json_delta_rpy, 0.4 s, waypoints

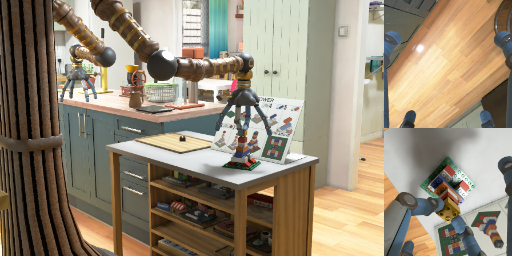R 602 -556 154, -1 0 -100, 92 40 -1, 25, tips 0 -23 177, 116 0 177, 0 22 176, -116 0 177. L 454 674 188, 0 0 -100, 0 -100 0, 195, tips 0 110 179, 110 0 179, 0 -110 179, -110 0 179. Base. Camera -770 -1884 529, 62 76 -19, 77 -64 0

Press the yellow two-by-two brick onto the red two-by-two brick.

{"right": {"position": {"x": -0.4, "y": -0.2, "z": -10.7}, "rotation": {"roll": -0.1, "pitch": -0.1, "yaw": 0.0}, "grip": 0.05, "thumb": {"thumb_x": 0.0, "thumb_y": 16.6, "thumb_z": -9.0}, "index": {"index_x": -0.1, "index_y": 0.0, "index_z": 0.1}, "middle": {"middle_x": 0.1, "middle_y": -21.8, "middle_z": -13.7}, "ring": {"ring_x": 0.4, "ring_y": 0.0, "ring_z": 0.2}}, "base": {"forward": 0.0, "left": 0.2, "turn_left": 0.0}}
